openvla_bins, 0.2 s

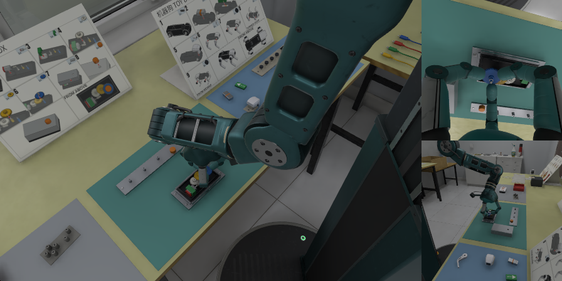R -13 83 835, 6 61 79, -88 41 -24, 23, tips 0 -20 136, 17 10 136, -17 10 136. Base. Camera 745, -7 -61 -79

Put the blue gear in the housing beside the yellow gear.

127 130 130 128 128 128 15 128 128 128 128 128 128 128 128 128 128 128 128
